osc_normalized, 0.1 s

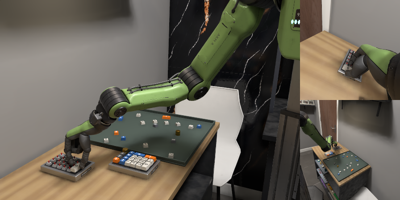R 505 -435 46, 17 8 -98, 45 -90 0, 11, tips 15 29 125, 15 65 125, 6 44 70, -10 40 66. Base. Camera 830 326 500, -59 -75 -31, -79 62 1

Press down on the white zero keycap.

[0.000, -0.002, 0.025, 0.000, 0.000, 0.000, 0.78, 0.000, 0.000, 0.000, 0.001, -0.006, 0.000, 0.000, 0.000, 0.008, 0.000, 0.000, 0.000, 0.000, 0.000, 0.000]
